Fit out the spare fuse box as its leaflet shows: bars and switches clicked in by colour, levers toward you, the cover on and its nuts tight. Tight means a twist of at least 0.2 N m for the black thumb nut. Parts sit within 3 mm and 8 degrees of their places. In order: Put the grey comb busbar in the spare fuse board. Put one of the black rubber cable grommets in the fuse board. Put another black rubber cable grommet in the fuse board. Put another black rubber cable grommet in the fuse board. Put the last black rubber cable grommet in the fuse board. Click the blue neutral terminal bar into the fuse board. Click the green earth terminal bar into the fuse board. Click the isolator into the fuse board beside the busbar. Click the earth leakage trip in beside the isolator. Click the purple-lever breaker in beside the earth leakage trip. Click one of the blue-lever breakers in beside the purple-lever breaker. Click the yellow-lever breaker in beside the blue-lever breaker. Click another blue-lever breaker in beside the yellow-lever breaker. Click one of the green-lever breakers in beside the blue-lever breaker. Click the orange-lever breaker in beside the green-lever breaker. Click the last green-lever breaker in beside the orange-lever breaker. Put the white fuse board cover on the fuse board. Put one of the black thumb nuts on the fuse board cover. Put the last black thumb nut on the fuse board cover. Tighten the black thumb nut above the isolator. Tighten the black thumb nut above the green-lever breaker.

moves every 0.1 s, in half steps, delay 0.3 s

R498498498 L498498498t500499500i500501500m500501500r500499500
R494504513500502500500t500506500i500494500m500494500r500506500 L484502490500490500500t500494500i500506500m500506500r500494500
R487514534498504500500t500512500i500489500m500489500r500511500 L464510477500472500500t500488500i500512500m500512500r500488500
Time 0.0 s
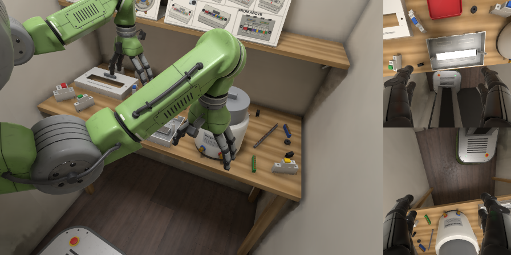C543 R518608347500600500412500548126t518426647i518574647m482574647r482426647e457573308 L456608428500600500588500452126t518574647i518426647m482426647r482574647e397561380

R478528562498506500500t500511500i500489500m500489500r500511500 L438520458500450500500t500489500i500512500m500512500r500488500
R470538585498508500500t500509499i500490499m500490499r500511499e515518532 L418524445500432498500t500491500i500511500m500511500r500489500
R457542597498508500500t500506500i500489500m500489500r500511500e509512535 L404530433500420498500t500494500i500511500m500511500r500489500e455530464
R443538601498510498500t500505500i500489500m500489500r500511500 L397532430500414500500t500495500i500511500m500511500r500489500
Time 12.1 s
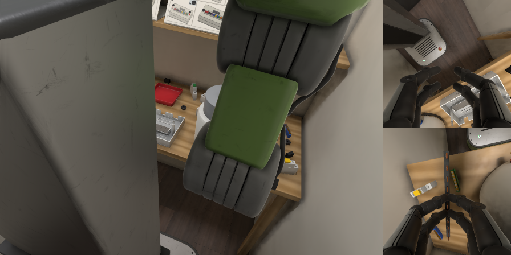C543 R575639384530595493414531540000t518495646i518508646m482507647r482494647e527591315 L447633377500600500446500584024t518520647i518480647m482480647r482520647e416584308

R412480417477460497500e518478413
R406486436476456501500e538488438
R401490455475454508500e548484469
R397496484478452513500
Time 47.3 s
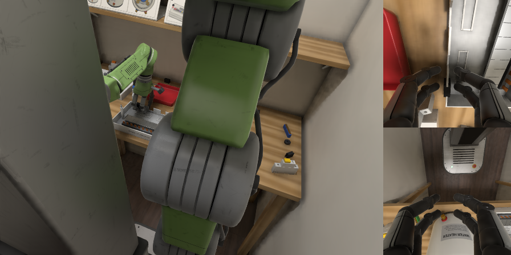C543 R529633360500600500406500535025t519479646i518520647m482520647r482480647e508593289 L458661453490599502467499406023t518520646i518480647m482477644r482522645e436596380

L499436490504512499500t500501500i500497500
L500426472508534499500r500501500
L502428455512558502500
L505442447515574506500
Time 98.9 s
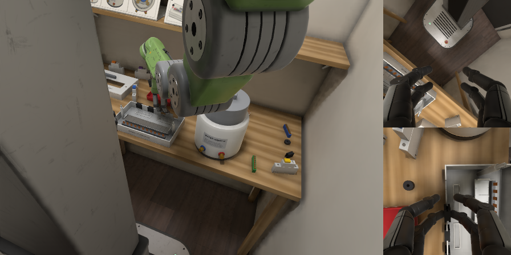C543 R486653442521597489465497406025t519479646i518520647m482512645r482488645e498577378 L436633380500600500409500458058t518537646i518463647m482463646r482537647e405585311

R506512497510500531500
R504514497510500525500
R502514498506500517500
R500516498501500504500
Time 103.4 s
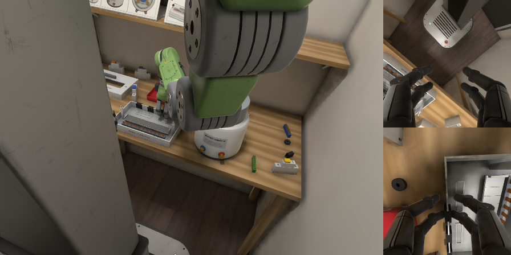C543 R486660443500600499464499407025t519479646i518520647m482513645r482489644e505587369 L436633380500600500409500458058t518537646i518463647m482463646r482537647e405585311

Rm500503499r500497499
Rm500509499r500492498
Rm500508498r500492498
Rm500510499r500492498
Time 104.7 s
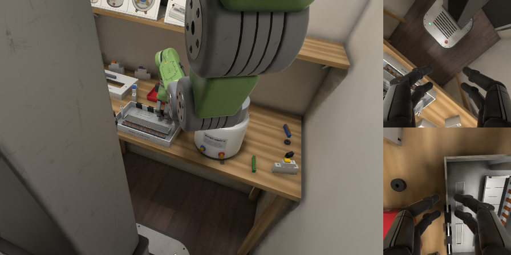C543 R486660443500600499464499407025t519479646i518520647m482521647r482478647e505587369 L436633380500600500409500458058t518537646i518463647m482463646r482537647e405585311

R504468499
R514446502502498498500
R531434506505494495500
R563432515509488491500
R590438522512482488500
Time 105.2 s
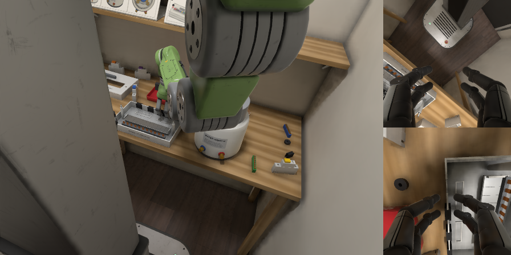C543 R487656443500600499464499407025t519479646i518520647m482521647r482478647e506586369 L436633380500600500409500458058t518537646i518463647m482463646r482537647e405585311

R607450525514480486500
R614460524516478484500
R618468520516478482500
R620470518513478480500
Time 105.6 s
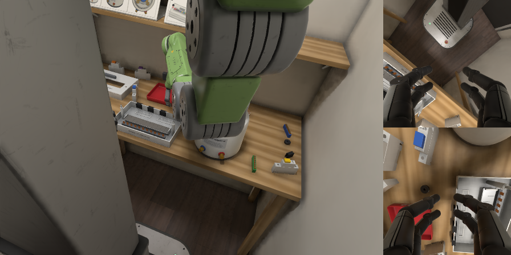C543 R501643447505600507474508404025t519479646i518520647m482521647r482478647e511585366 L436633380500600500409500458058t518537646i518463647m482463646r482537647e405585311

R619474512511478480500
R620478505509478481500
R621482497508478483500
R621486487504478483500
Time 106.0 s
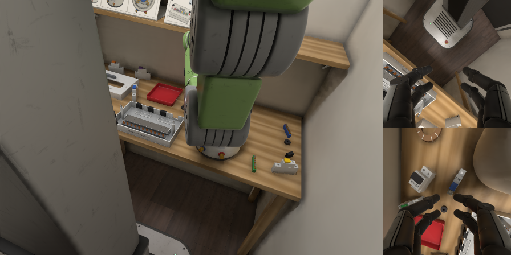C543 R525636452515597519491520403025t519479646i518520647m482521647r482478647e518586363 L436633380500600500409500458058t518537646i518463647m482463646r482537647e405585311

R620490475502480484500
R618494465499480482500
R613498454498482484500
R607504443494484485500
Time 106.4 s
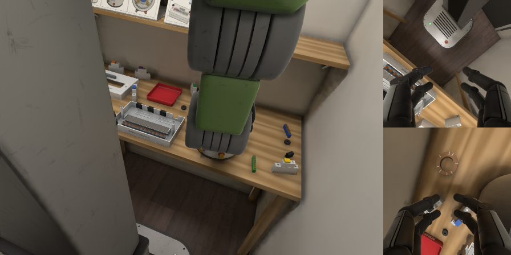C543 R551633451523594526509524403025t519479646i518520647m482521647r482478647e525587359 L436633380500600500409500458058t518537646i518463647m482463646r482537647e405585311

R601508431494486487500
R599514426492486487500
R592520420490488489500
R587522417490490489500
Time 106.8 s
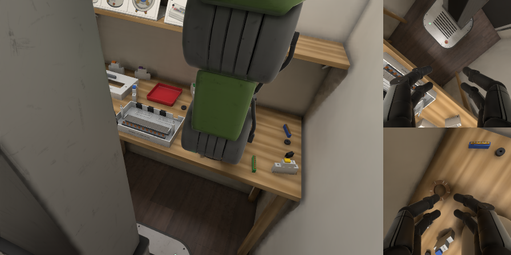C543 R574633441529592527524520405025t519479646i518520647m482521647r482478647e530590352 L436633380500600500409500458058t518537646i518463647m482463646r482537647e405585311

R583528414490492489500
R581532412490492489500
R575536413491494491500
R569538416491494491500
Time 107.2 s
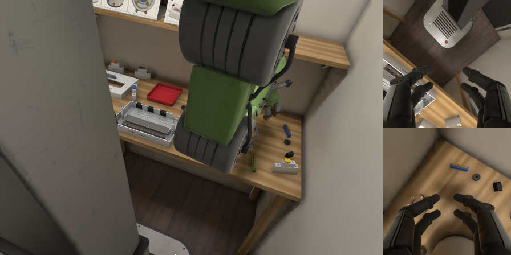C543 R593637424533591524533512407025t519479646i518520647m482521647r482478647e533592344 L436633380500600500409500458058t518537646i518463647m482463646r482537647e405585311

R558542425493496493500
R546542439493496493500
R534538455495498495500
R524536466
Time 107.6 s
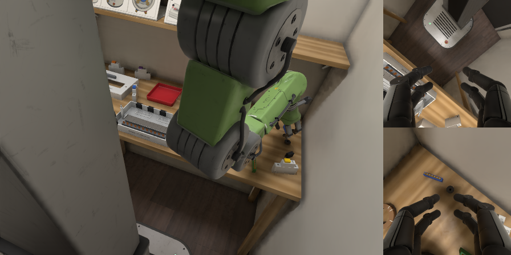C543 R609645407537591520539504408025t519479646i518520647m482521647r482478647e534595337 L436632380500600500409500458058t518537646i518463647m482463646r482537647e405585311

R515532480497500496500
R507528489
R501518496
R499510496
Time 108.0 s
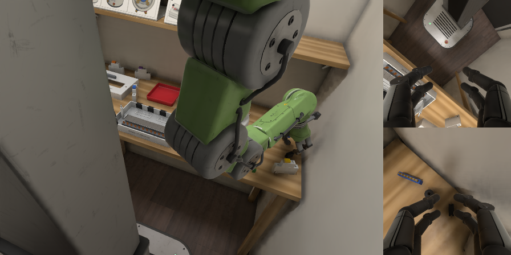C543 R616653398539590518540501408025t519479646i518520647m482521647r482478647e534596335 L436632380500600500409500458058t518537646i518463647m482463646r482537647e405585311

hold
hold
hold
hold
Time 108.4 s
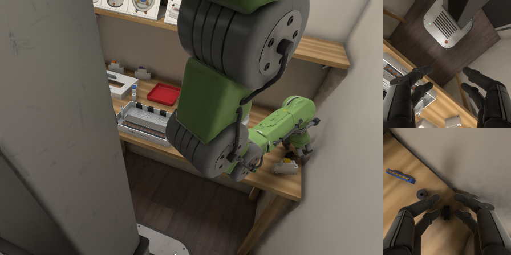C543 R616657397540590517540500408025t519479646i518520647m482521647r482478647e534597335 L436632380500600500409500458058t518537646i518463647m482463646r482537647e405585311

hold
R496498501
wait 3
R488486504500502500500
R478472505500504500500
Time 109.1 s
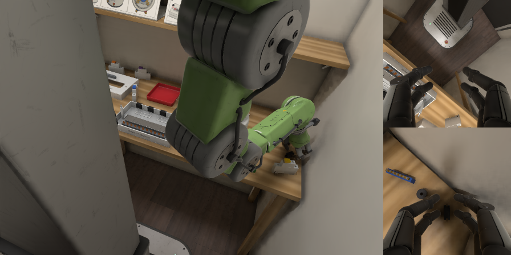C543 R616657397540590517540500408025t519479646i518520647m482521647r482478647e534597335 L436632380500600500409500458058t518537646i518463647m482463646r482537647e405585311

R478470505500504500500
R488478504500504500500
R504498499
R518516496500498500500
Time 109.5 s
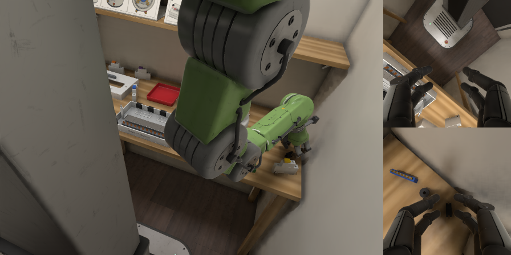C543 R613654398541590517539500408025t519479646i518520647m482521647r482478647e532597334 L436632380500600500409500458058t518537646i518463647m482463646r482537647e405585311

R518524496
R510522497500498500500
R502514498500498500500
R498508498
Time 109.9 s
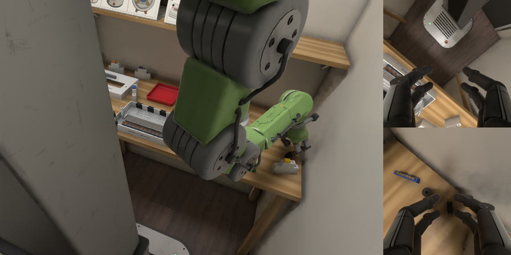C543 R615654398541590517538500408025t519479646i518520647m482521647r482478647e533597335 L436633380500600500409500458058t518537646i518463647m482463646r482537647e405585311

hold
hold
hold
hold
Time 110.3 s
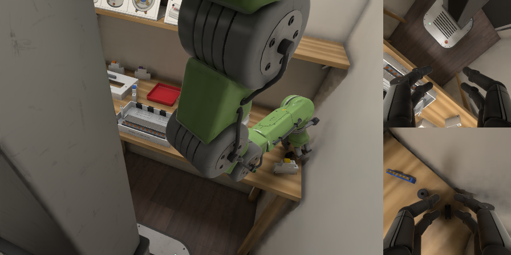C543 R616657397540590517539500408025t519479646i518520647m482521647r482478647e534597335 L436632380500600500409500458058t518537646i518463647m482463646r482537647e405585311

R500510500
R500520498
R500518498
R500508498
R500502500
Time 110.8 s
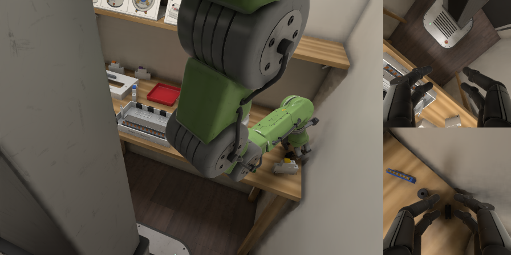C543 R616659398540590517539500408025t519479646i518520647m482521647r482478647e534597335 L436632380500600500409500458058t518537646i518463647m482463646r482537647e405585311

hold
hold
hold
Rm500485497r500514498
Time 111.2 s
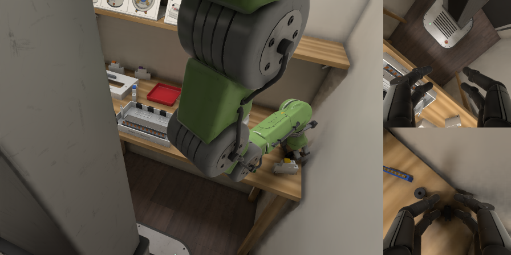C543 R616661397540590517539500408025t519479646i518520647m482521647r482478647e534598335 L436632380500600500409500458058t518537646i518463647m482463646r482537647e405585311

Rm500484495r500516495
Rm500484495r500516495
Rm500484493r500516493
Rm500483492r500517492
hold
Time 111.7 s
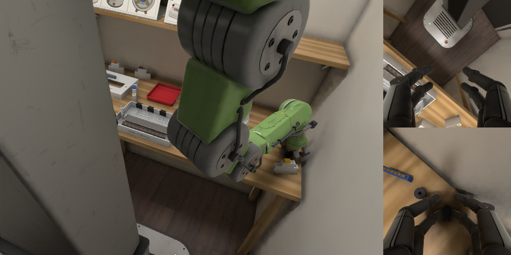C543 R616661397540590517539500408025t519479646i518520647m482512645r482487645e534598335 L436633380500600500409500458058t518537646i518463647m482463646r482537647e405585311

hold
Rr500517492
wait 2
R498482500
R496466503
R490454514502500500500
R479450523502502500500
R466440545502504500500
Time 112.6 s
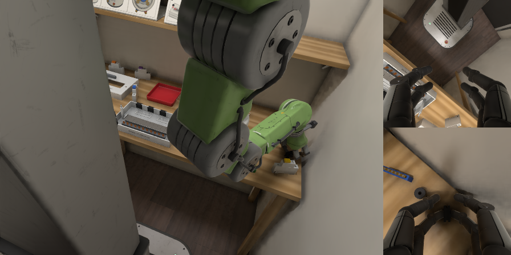C543 R616658398541590517539500408025t519479646i518520647m482511645r482488645e534597335 L436633380500600500409500458058t518537646i518463647m482463646r482537647e405585311

R451434566504508499500
R439436581504510497500
R429444587504510497500
R422450592506510497500
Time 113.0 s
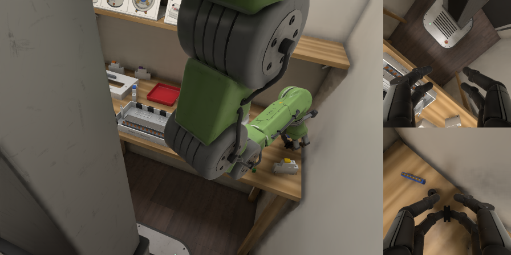C543 R611647405541589518537501407025t519479646i518520647m482511645r482488645e533595337 L436632380500600500409500458058t518537646i518463647m482463646r482537647e405585311

R418458590506510497500
R412462589507510495500
R407466586507512495500
R400474579507512493500
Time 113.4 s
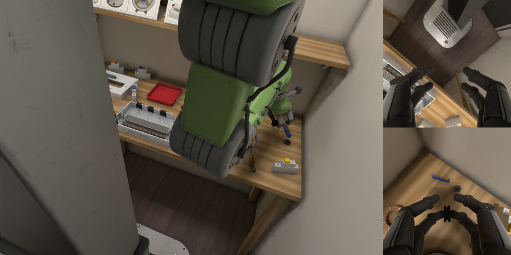C543 R596636423545588518530504405025t519479646i518520647m482511645r482488645e531592346 L436633380500600500409500458058t518537646i518463647m482463646r482537647e405585311

R395480571507514493500
R385488561505514493500
R380490551505516493500
R375498534503518494500
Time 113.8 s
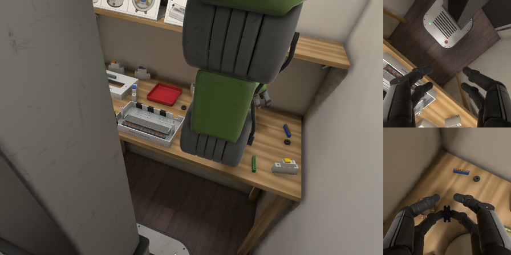C543 R577630440551584517522507403025t519479646i518520647m482511645r482488645e525589357 L436633380500600500409500458058t518537646i518463647m482463646r482537647e405585311

R373502518501520494500
R372508498497522496500
R372510482495524497500
R378514465496526499500
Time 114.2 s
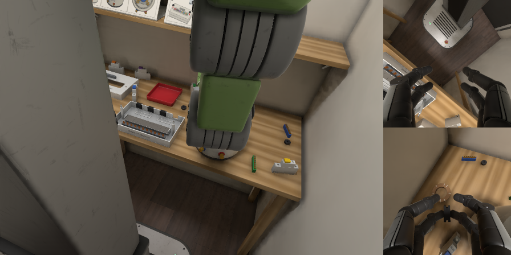C543 R552629450557581513510509401025t519479646i518520647m482511645r482488645e515585366 L436633380500600500409500458058t518537646i518463647m482463646r482537647e405585311

R384518452496526499500
R389522441494528499500
R392522434492528499500
R397522432492528497500
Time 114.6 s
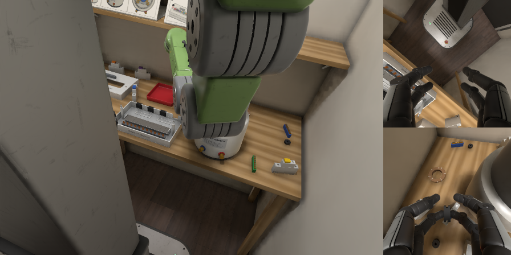C543 R526631445561580501493506400025t519479646i518520647m482511645r482488645e504581370 L436633380500600500409500458058t518537646i518463647m482463646r482537647e405585311

R406522432492526497500
R425518444494520499500
R448512459496514501500e475480506
R475506477496508501500
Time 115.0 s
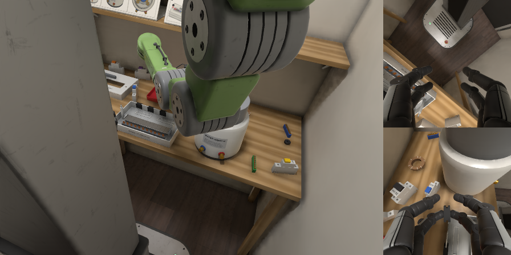C543 R504636432562577486474503403025t519479646i518520647m482511645r482488645e494578371 L436633380500600500409500458058t518537646i518463647m482463646r482537647e405585311

R493500491
hold
hold
hold
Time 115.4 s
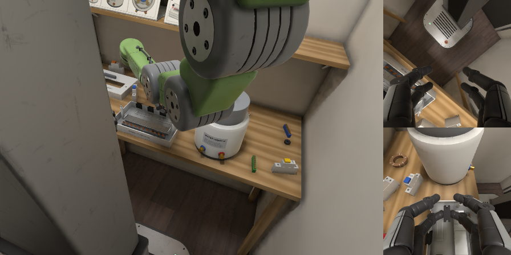C543 R494638425561576478466501406025t519479646i518520647m482511645r482488645e491575371 L436633380500600500409500458058t518537646i518463647m482463646r482537647e405585311

R502500498
B504500500
B514500500
B527501500
